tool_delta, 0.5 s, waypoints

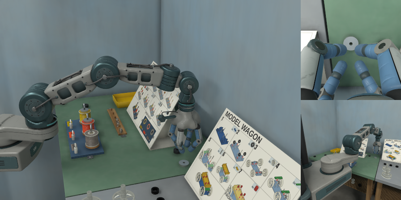R 130 661 1110, 0 100 0, 46 0 89, 28, tips 0 -24 158, 23 0 157, 0 24 158, -24 0 157. Base. Camera 1544, 0 39 92, 100 0 0

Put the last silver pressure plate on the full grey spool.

R500500561500500500501t500500500i500500500m500500500r501500500 B500500500
